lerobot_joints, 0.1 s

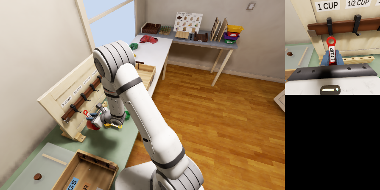R joints -26 43 132 146 62 3, 502 337 191, 48 78 -40, 85 -52 0, 19. Torso joints 606. Base. Camera 2 131 838, 67 -17 -72, -24 -97 0
{"j1.pos": -25.9, "j2.pos": 42.7, "j3.pos": 131.8, "j4.pos": 146.0, "j5.pos": 62.1, "j6.pos": 3.3, "grip.pos": 17, "t1.pos": 606.2, "forward.pos": 0.0, "left.pos": 0.0, "turn_left.pos": 0.0}

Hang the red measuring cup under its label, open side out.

{"j1.pos": -26.5, "j2.pos": 42.9, "j3.pos": 131.2, "j4.pos": 146.9, "j5.pos": 61.8, "j6.pos": 3.4, "grip.pos": 12, "t1.pos": 606.2, "forward.pos": 0.1, "left.pos": 0.0, "turn_left.pos": 0.0}
